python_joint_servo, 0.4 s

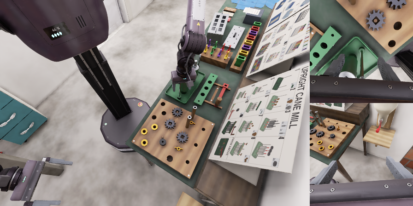R joints 52 87 -90 106 -10 23 55, 463 -283 213, 47 67 -57, 82 -57 0, 110. L joints 71 77 -107 114 -58 -18 97, 327 340 116, -1 1 -100, -43 -90 0, 73. Torso joints 829. Base. Camera 680 18 766, -47 20 -86, 53 84 -9
right.servo_j([0.903, 1.512, -1.573, 1.851, -0.171, 0.404, 0.958])
right.gripper.move(0.110)
left.servo_j([1.232, 1.338, -1.869, 1.992, -1.021, -0.317, 1.700])
left.gripper.move(0.073)
torso.move(0.829)
base.move(0.000, 0.000, 0.000)

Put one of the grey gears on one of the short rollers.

right.servo_j([0.903, 1.515, -1.573, 1.854, -0.170, 0.405, 0.957])
left.servo_j([1.181, 1.022, -1.893, 1.770, -0.950, -0.319, 1.904])
